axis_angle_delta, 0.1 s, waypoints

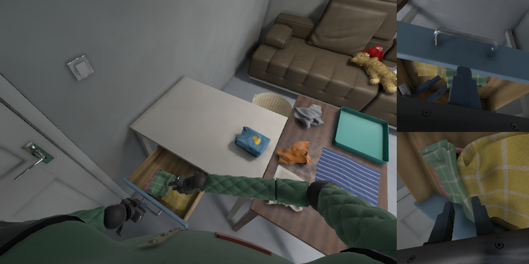R 450 186 721, 6 74 -67, -31 -63 -71, 27. L 322 298 781, 42 -21 -88, 45 89 0, 0. Base. Head 6 53. Camera 131 12 1689, 59 6 -80, 10 -100 0

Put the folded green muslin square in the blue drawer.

right position: 0.1 1.8 -1.5; rotation: -0.97 -0.21 -0.09 0.6
left position: 0.0 0.0 0.1; rotation: 0.40 0.91 0.02 0.8
base: 0.0 0.0 0.1
head: -0.3 0.1
